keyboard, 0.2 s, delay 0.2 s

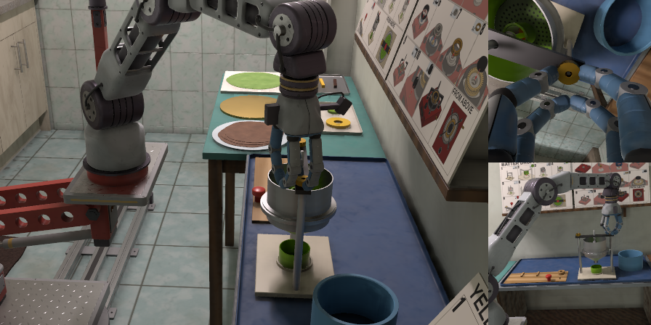R 89 432 866, 0 100 0, 32 0 -95, 19, tips 18 -18 146, 18 17 147, -18 7 142, -18 -6 142. Camera 675, 1 42 91, 100 -2 0

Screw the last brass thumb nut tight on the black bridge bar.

> d3 w7 e26 x14 thumb 0 -2 0 index 0 4 1 middle 0 3 1 ring 0 -3 1
